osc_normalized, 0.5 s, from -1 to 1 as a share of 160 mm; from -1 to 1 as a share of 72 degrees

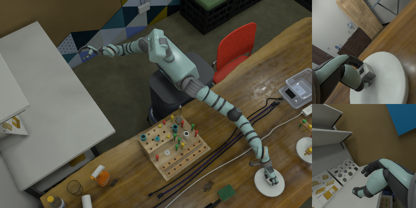R 525 -423 271, 97 -4 -22, -1 -99 16, 42, tips 13 12 104, 18 67 105, 3 67 105. L 50 916 33, 0 20 -98, -2 -98 -20, 36, tips 13 -26 102, 18 -75 105, 3 -75 106. Base. Camera 849 930 1809, -28 -41 -87, -80 60 -3

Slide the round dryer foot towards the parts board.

[0.001, -0.007, -0.004, 0.000, 0.000, 0.000, -0.05, 0.000, 0.000, 0.000, 0.000, 0.000, 0.000, 0.000, 0.000, 0.000, -0.007, -0.300, 0.003, 0.000, 0.000, 0.000, 0.46, 0.001, 0.005, 0.007, 0.000, 0.000, 0.000, 0.000, 0.000, 0.000, 0.001, -0.002, 0.000]
